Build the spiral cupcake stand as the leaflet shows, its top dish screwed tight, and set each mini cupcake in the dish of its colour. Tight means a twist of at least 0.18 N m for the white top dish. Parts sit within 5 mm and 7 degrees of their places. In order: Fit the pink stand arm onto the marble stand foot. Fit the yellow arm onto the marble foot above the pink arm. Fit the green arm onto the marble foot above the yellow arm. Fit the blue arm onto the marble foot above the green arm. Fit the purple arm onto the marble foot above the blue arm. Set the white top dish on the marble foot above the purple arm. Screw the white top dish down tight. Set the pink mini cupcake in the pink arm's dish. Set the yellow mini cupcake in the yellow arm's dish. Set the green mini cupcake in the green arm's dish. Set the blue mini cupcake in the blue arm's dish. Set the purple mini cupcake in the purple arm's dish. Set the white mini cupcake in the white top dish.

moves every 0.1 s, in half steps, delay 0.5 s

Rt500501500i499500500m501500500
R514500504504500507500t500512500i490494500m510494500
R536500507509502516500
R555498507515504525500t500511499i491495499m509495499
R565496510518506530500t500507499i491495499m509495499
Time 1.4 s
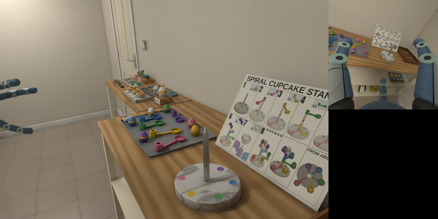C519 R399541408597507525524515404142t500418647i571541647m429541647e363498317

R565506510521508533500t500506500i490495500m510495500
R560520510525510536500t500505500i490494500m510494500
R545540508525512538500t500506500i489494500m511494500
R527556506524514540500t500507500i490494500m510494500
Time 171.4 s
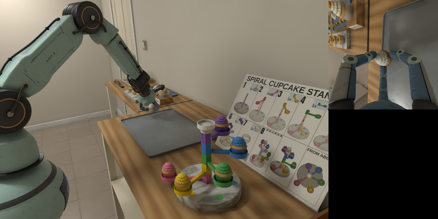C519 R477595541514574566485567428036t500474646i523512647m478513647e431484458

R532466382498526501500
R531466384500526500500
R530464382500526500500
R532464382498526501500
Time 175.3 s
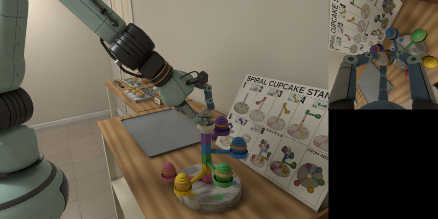C519 R522556394562574525431567473035t500475646i522512647m478512647e416456400

R500500500t500498500i502501500m498501500
R500498500498498501500t500496500i504502500m496502500
R497494499t500489500i510506500m491506499
R496488499t500478500i519512500m481511500
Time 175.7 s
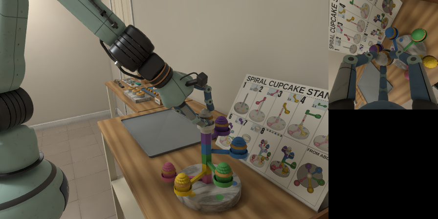C519 R521556394563574525431567474035t500474646i523512647m478513647e416456400

R493486498t500475500i521514500m478513500
R491482497t500482500
R488472496
R483462493
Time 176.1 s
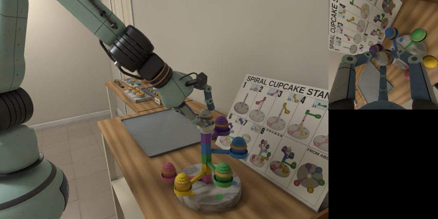C519 R521556394562574525431567473044t500470646i527514647m474515647e415456400

R479454492
R475452494
R464456493
R455460492
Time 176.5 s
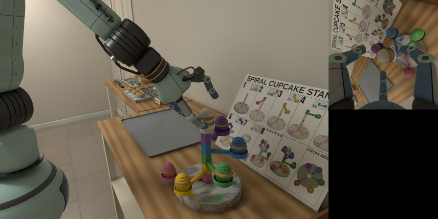C519 R519551393562574525431567473092t500446647i546527647m453527647e411455401

R453464492
R453468492
R458474495
R465476495
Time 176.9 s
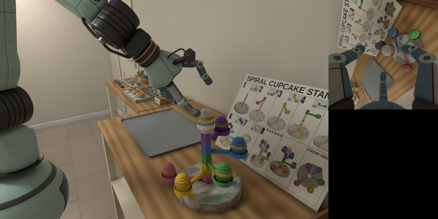C519 R513541392563574525431567473094t500445647i547528647m452528647e402452403

R473482494
R482486496
R489490497
R491494499
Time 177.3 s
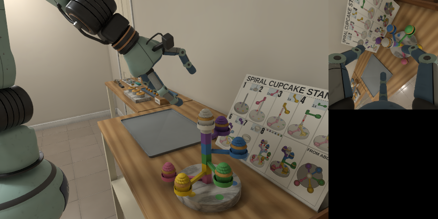C519 R502533390563574525431567473094t500445647i547528647m452528647e391451407

hold
R498498501
hold
hold
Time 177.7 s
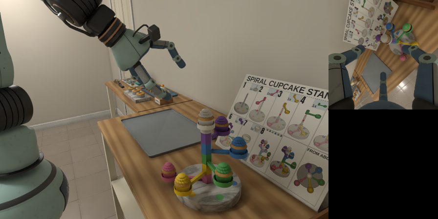C519 R498530389563574525431567473094t500445647i547528647m452528647e386451409

hold
hold
hold
hold
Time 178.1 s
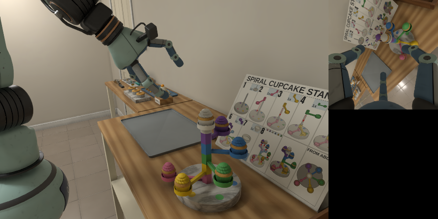C519 R498530389562574525431567473094t500445647i547528647m452528647e385451410

hold
hold
hold
hold
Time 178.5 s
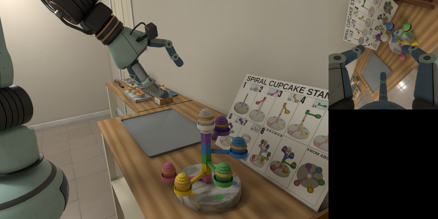C519 R498530389562574525431567473094t500445647i547528647m452528647e385451410

hold
hold
hold
hold
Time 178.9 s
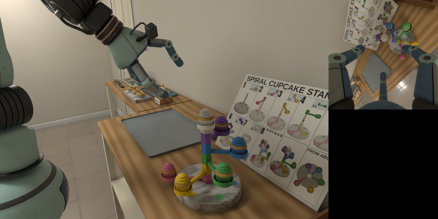C519 R498530389562574525431567473094t500445647i547528647m452528647e385451410

done
